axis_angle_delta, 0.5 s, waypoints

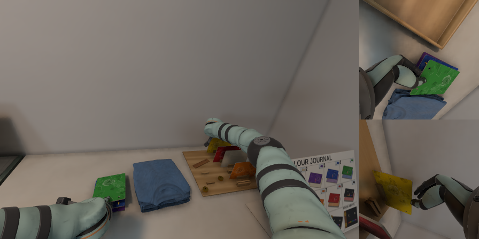R 592 -753 126, -23 -73 -64, 93 -35 7, 11, tips 13 27 104, 17 51 105, 3 51 105. L 568 -158 50, 79 -55 -25, 21 -14 97, 0, tips 13 -33 104, 17 -43 105, 3 -42 105. Base. Head -40 15. Camera 196 -63 545, 66 -62 -43, -63 -77 15

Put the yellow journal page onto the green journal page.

right position: -0.2 -0.6 -2.3; rotation: 0.63 0.31 0.72 0.1; gripper: 0.0; thumb: 0.0 0.7 0.0; index: 0.0 -0.9 0.0; middle: 0.0 -0.9 0.0
left position: -0.2 0.2 -1.2; rotation: 0.92 0.38 -0.08 7.8; thumb: -0.3 -1.2 -0.5; index: -0.1 0.9 -0.4; middle: 0.1 0.4 -0.2
base: 0.0 0.0 0.0
head: 0.1 0.0
